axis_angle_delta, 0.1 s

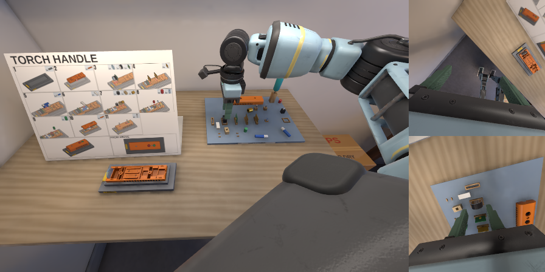R 531 -355 63, 0 0 -100, 84 -54 0, 42. L 469 289 265, 0 0 -100, 0 -100 0, 110. Base. Head -34 48. Camera 219 -44 411, 55 -38 -74, -56 -83 0

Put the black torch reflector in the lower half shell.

right position: 0.1 0.0 -0.4
base: 0.0 0.0 0.0
